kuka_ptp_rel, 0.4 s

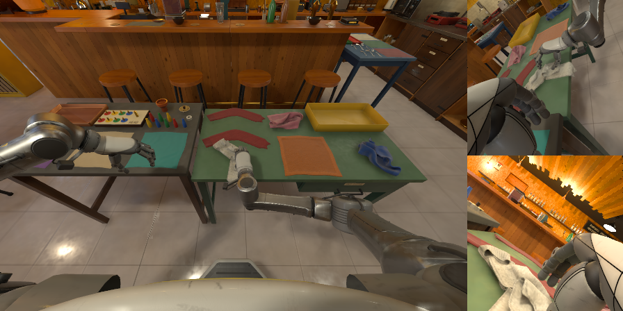R joints 34 28 -77 96 -41 -71 100, 621 -25 843, 64 4 -77, 77 4 64, 44, tips 14 21 134, 25 81 135, 7 81 135, -12 82 132. L joints 6 83 -9 134 93 -57 -16, 461 343 1000, 0 0 -100, -50 87 0, 69, tips 12 -8 134, 25 -94 135, 7 -93 135, -11 -94 131. Torso joints 763. Base. Head 0 50. Camera 131 2 1457, 64 0 -77, 0 -100 0

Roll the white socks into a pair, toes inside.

R: PTP_REL {A1 1.11, A2 -0.26, A3 0.58, A4 -2.20, A5 0.87, A6 1.89, A7 0.28}
L: GRIP(69.3)
